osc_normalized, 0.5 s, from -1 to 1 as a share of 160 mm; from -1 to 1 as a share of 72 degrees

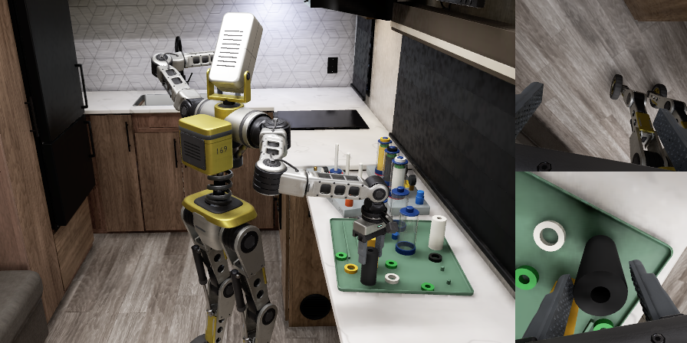R 39 -617 93, 0 0 -100, -99 12 0, 55. L 359 395 295, 0 0 -100, 0 -100 0, 110. Base. Camera -1020 -1314 862, 62 69 -38, 74 -67 -1

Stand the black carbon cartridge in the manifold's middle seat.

[0.001, 0.003, 0.055, 0.000, 0.000, 0.000, 0.34, 0.000, 0.000, 0.000, 0.000, 0.000, 0.000, -1.00, 0.000, 0.000, 0.000]
